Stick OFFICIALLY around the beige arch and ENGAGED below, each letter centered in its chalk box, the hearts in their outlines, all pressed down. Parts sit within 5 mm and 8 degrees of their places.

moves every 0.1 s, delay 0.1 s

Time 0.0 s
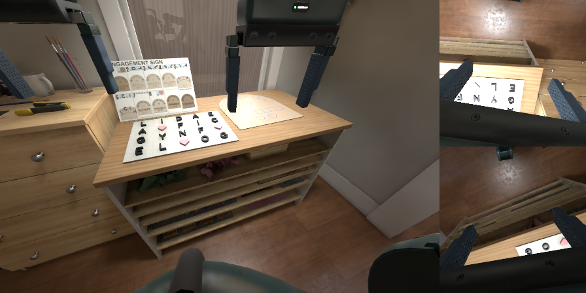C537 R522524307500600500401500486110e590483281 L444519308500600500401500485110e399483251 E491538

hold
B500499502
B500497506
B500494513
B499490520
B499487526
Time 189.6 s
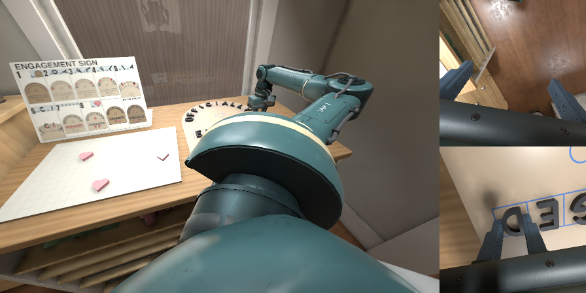C539 R548593404500600500405500469029e574535333 L404518216500600500467500405110e434482150 E428540

hold
hold
R500500500
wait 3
R500500500500500500510
R500500500500500500507
hold
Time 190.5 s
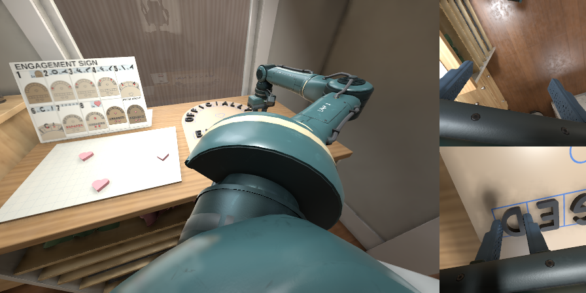C539 R548593404500600500405500469036e574535333 L404518216500600500467500405110e434482150 E428540

hold
R500498500
R500493500
R502490500
R507493501
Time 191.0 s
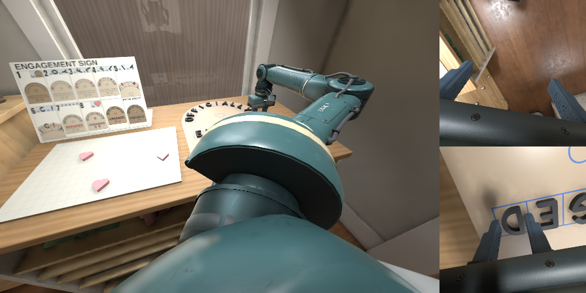C539 R548591404500600500405500469036e574535333 L404518216500600500467500405110e434482150 E428540

R509498502
R506502501
R502504500
R500506500
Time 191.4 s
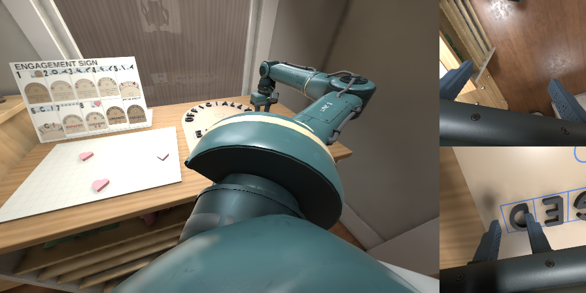C539 R551590404500600500405500469036e574534333 L404518216500600500467500405110e434482150 E428540

R500507500
hold
R500501500
R500490500
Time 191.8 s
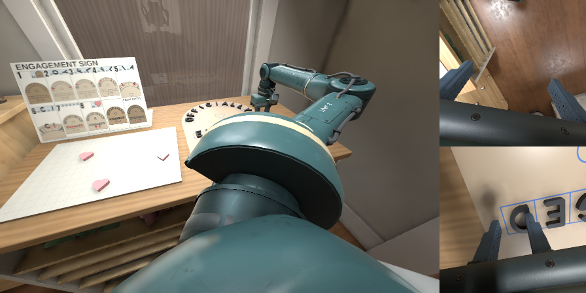C539 R551591404500600501405500469036e574535333 L404518216500600500467500405110e434482150 E428540

R500483500
R500487500
hold
hold
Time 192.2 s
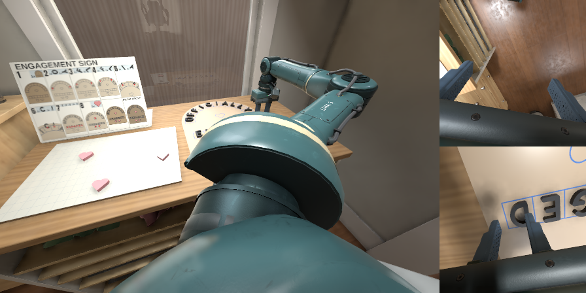C539 R551586404500600500405500469036e574533333 L404518216500600500467500405110e434482150 E428540

hold
R491495497500501500521
R480490493
R466488488
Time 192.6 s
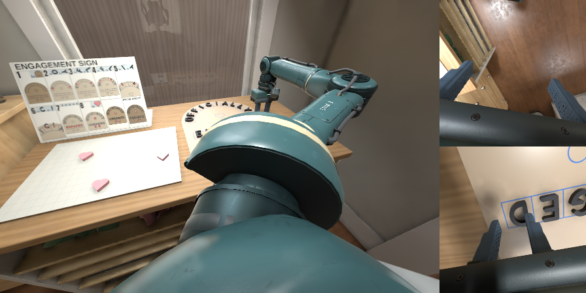C539 R550585404500600500405500469037e574533333 L404518216500600500467500405110e434482150 E428540

R455489485
R445494482
R439498479
R437500478e483504518
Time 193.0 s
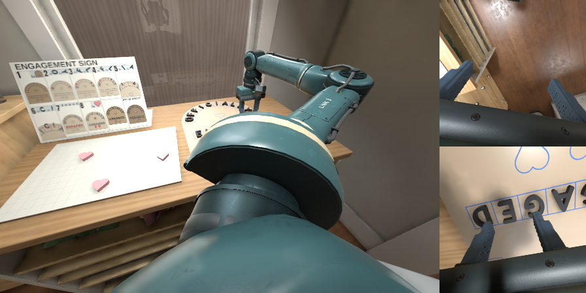C539 R531581398500600500405500469057e572532335 L404518216500600500467500405110e434482150 E428540

R437500478500501500500e478506522
R437500479e475506523
R437500479e469506525
R437501479
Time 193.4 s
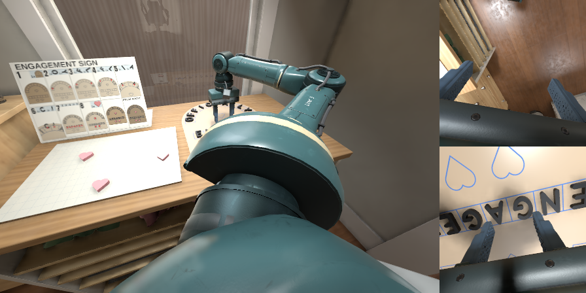C539 R503581389500600500405500470057e563534345 L404518216500600500467500405110e434482150 E428540

R437501479500501500500
R437501479
R437500479500501501500
R437500479
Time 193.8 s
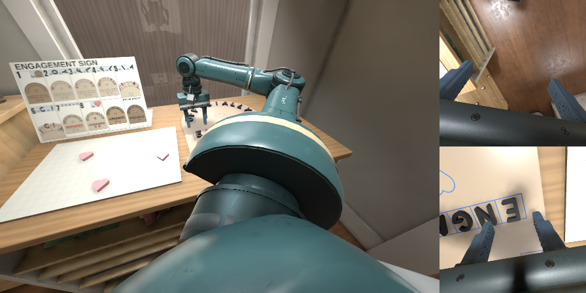C539 R475581380501600500404501471057e545537356 L404518216500600500467500405110e434482150 E428540

R437500478
R437500478500501500500
R436500479e438509503
R436500479e438506497
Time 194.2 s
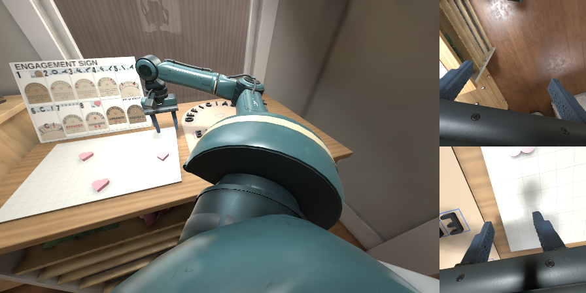C539 R447581371500600499404500472057e519544362 L404518216500600500467500405110e434482150 E428540

R437499479501500501500e439502492
R437500478
R436500479500501501500
R436502478
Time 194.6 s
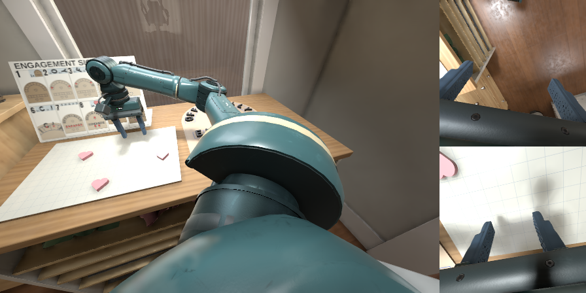C539 R419580362500600500404500473057e491544359 L404517216500600500467500405110e434482150 E428540

R438503479
R444506481
R451508484
R463509489
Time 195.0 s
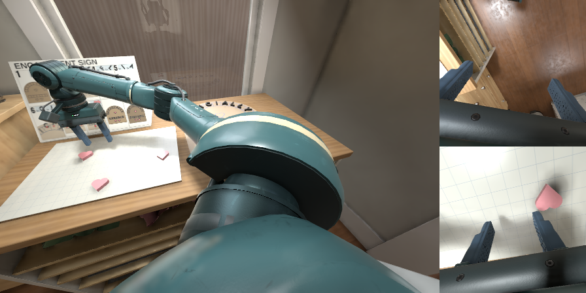C539 R393581353501600499403500474057e465543345 L404517216500600500467500405110e434482150 E428540

R475507493
R488504498
hold
hold
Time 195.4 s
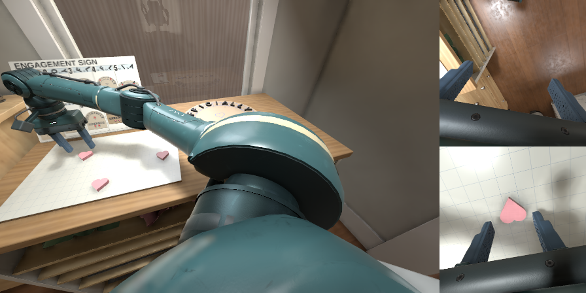C539 R381584349500600499404500474057e453541334 L404517216500600500467500405110e434482150 E428540

hold
R500506499
R501512498
R501515499
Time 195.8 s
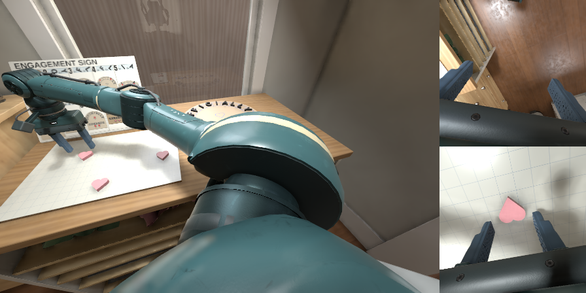C539 R381585349500600500404500474057e454542334 L404517216500600500467500405110e434482150 E428540

R500514500
R500509500
hold
R500500500
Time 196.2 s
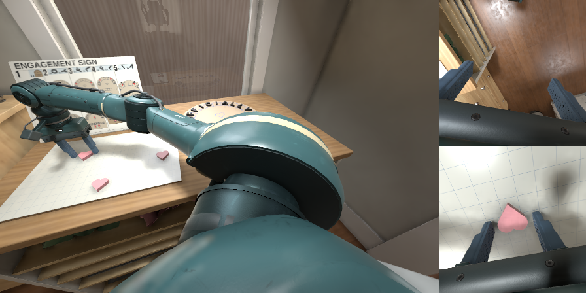C539 R381591349500600500404500474057e455545335 L404517216500600500467500405110e434482150 E428540

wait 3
R500500500500500500460
R500500500500500500460
R500500500500500500460
R500500500500500500460
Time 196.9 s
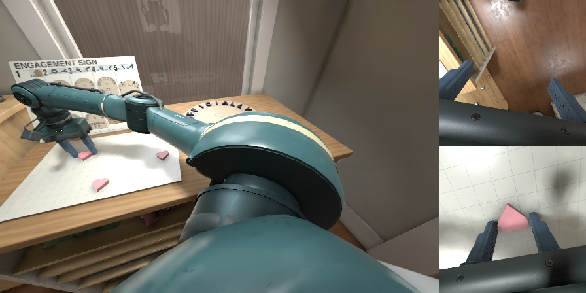C539 R381591349500600500404500474044e455545335 L404517216500600500467500405110e434482150 E428540

R500500500500500500490
R500500500500500500490
R501496500501500500490
R502489501
R510482507500500499500
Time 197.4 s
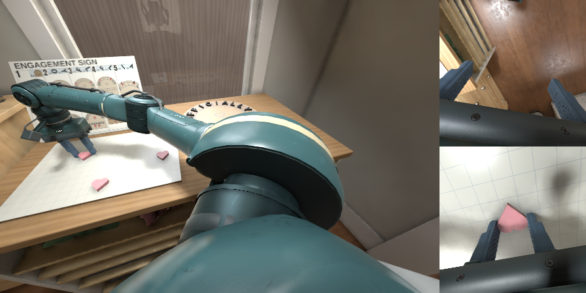C539 R381590349500600500404500474041e455545335 L404517216500600500467500405110e434482150 E428540

R521477514e520490520
R535480523
R548488531
R556496537
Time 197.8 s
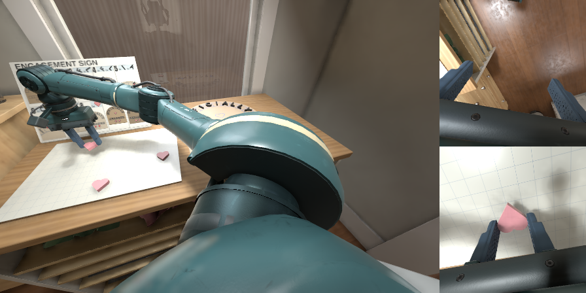C539 R390582354500600501404500474041e463542344 L404518216500600500467500405110e434482150 E428540

R558499538
R558499537500499500500
R558500537
R558500537499499499500e554498515
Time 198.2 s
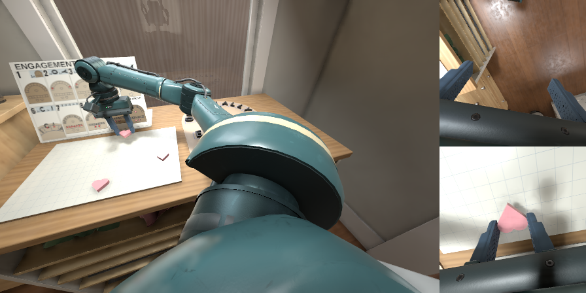C539 R412581368500600500404500473041e487545358 L404518216500600500467500405110e434482150 E428540

R558500537499499499500e551494511
R557499537
R557499537500499500500
R557500537
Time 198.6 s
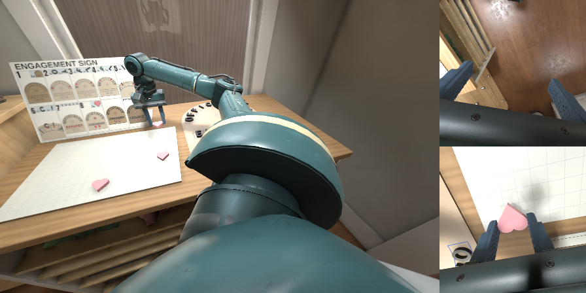C539 R441581386500600500404500472041e510543362 L404518216500600500467500405110e434482150 E428540

R557500537
R557499537500499499500
R557499536
R557500536
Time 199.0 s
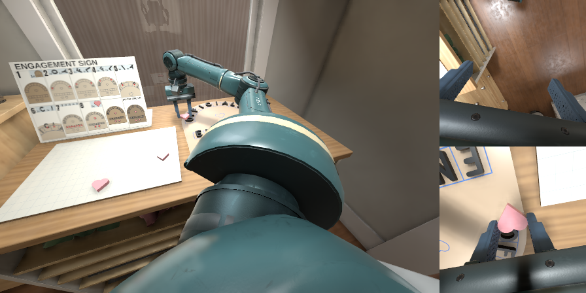C539 R466581402500600500404500470041e527541361 L404518216500600500467500405110e434482150 E428540

R556501537500500500500
R553505535500499500500
R547509531
R538511525
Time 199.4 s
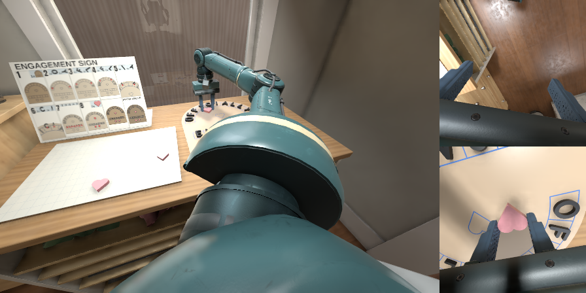C539 R491581417500600500405500470041e536539359 L404518216500600500467500405110e434482150 E428540

R527510517
R515506510
R506502504
hold
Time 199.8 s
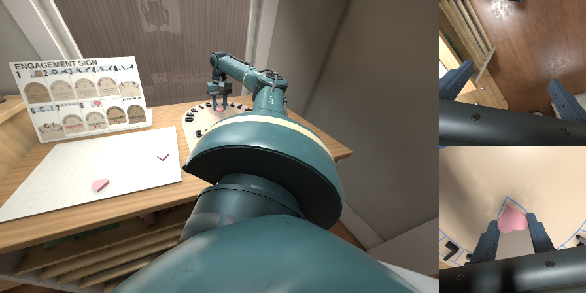C539 R504585425500600500405500469041e538539359 L404518216500600500467500405110e434482150 E428540

hold
hold
R498505501499500501500
R498509502
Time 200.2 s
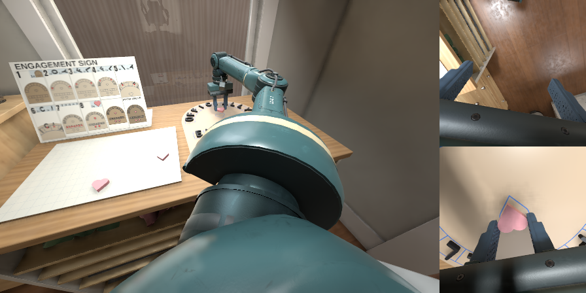C539 R504586425500600501405500469041e538539359 L404518216500600500467500405110e434482150 E428540

R498512502
R499512500
R500511500
R500510500
